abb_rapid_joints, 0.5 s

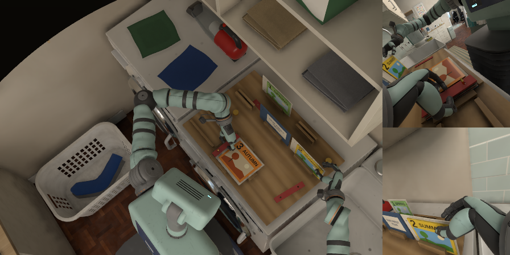R joints 72 72 -54 103 -97 30 -121, 608 -114 997, 1 85 -53, 100 -1 1, 21, tips 13 22 105, 18 56 105, 4 56 105. L joints 66 76 -52 109 147 -84 -18, 422 207 885, -29 -3 -96, -2 100 -2, 10, tips 14 -24 91, 15 -54 92, 6 -38 53. Torso joints 167. Base. Camera 144 -268 2485, 13 36 -92, 78 -61 -13
T_ROB_R: MoveAbsJ [72.5,72.1,-54.2,103.2,-97.3,29.6,-121.5], vmax, fine, tool0;
T_ROB_R: g_MoveTo 21.3;
T_ROB_R: Set_thumb [12.9,22.3,104.6];
T_ROB_R: Set_index [17.6,56.3,105.5];
T_ROB_R: Set_middle [3.6,56.2,105.2];
T_ROB_L: MoveAbsJ [65.7,75.8,-51.8,109.4,147.3,-83.9,-18.2], vmax, fine, tool0;
T_ROB_L: g_MoveTo 9.5;
T_ROB_L: Set_thumb [14.1,-23.6,90.6];
T_ROB_L: Set_index [14.7,-53.8,91.8];
T_ROB_L: Set_middle [5.5,-37.7,53.1];
Set_torso [167.4];
Set_base [0.0,0.0,0.0];

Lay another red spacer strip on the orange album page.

T_ROB_R: MoveAbsJ [71.5,71.7,-54.4,103.1,-97.7,28.5,-121.1], vmax, fine, tool0;
T_ROB_R: g_MoveTo 2.5;
T_ROB_R: Set_thumb [13.1,31.7,104.7];
T_ROB_R: Set_index [17.6,45.1,105.6];
T_ROB_R: Set_middle [3.6,46.5,105.3];
T_ROB_L: MoveAbsJ [65.8,75.8,-51.9,109.4,147.2,-84.0,-18.1], vmax, fine, tool0;
T_ROB_L: g_MoveTo 15.1;
T_ROB_L: Set_thumb [13.7,-18.7,90.5];
T_ROB_L: Set_index [14.1,-58.7,91.7];
T_ROB_L: Set_middle [5.5,-37.5,53.8];
Set_base [0.0,0.1,0.0];
